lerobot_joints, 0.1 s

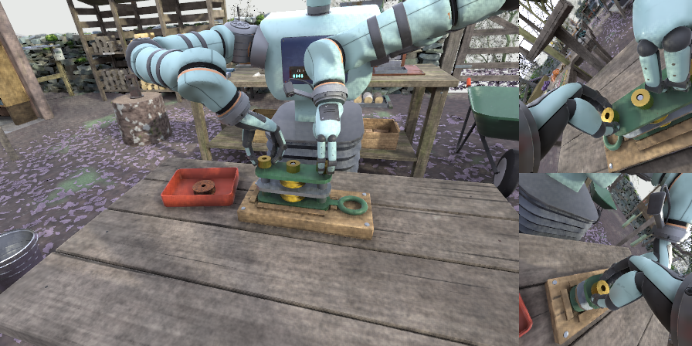R joints 88 49 -71 90 149 -87 -45, 466 -63 125, 0 0 -100, -55 84 0, 24, tips 13 22 104, 18 58 105, 3 58 105. L joints 111 46 -97 121 91 -97 146, 469 57 124, 0 0 -100, -98 -20 0, 24, tips 12 -20 104, 18 -57 105, 3 -57 105. Torso joints 212. Base. Camera 932 79 377, -82 -27 -50, -28 96 -7
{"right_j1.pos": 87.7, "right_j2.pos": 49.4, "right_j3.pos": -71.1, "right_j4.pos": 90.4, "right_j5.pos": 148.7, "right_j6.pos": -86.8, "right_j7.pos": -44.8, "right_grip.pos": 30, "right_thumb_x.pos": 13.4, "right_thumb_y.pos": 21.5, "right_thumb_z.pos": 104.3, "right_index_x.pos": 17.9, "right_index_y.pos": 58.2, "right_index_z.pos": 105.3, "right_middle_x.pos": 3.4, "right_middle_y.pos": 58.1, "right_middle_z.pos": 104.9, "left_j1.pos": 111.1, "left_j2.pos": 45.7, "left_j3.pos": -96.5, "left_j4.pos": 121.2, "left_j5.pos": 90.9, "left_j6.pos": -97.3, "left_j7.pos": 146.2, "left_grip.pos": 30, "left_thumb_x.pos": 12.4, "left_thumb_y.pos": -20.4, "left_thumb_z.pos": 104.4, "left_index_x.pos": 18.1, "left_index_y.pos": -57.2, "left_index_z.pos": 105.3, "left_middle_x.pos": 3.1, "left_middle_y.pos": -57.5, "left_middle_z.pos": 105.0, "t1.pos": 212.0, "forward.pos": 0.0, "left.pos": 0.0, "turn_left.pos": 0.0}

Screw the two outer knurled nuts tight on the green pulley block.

{"right_j1.pos": 87.3, "right_j2.pos": 54.2, "right_j3.pos": -72.2, "right_j4.pos": 98.1, "right_j5.pos": 138.4, "right_j6.pos": -73.1, "right_j7.pos": -32.1, "right_grip.pos": 8, "right_thumb_x.pos": 14.4, "right_thumb_y.pos": 41.5, "right_thumb_z.pos": 97.3, "right_index_x.pos": 16.9, "right_index_y.pos": 45.2, "right_index_z.pos": 101.3, "right_middle_x.pos": 3.4, "right_middle_y.pos": 53.5, "right_middle_z.pos": 102.9, "left_j1.pos": 105.5, "left_j2.pos": 51.6, "left_j3.pos": -92.1, "left_j4.pos": 124.3, "left_j5.pos": 81.2, "left_j6.pos": -87.9, "left_j7.pos": 125.5, "left_grip.pos": 7, "left_thumb_x.pos": 15.4, "left_thumb_y.pos": -44.4, "left_thumb_z.pos": 96.4, "left_index_x.pos": 17.1, "left_index_y.pos": -45.2, "left_index_z.pos": 101.3, "left_middle_x.pos": 4.1, "left_middle_y.pos": -52.5, "left_middle_z.pos": 103.0, "t1.pos": 212.0, "forward.pos": 0.1, "left.pos": 0.1, "turn_left.pos": 0.0}
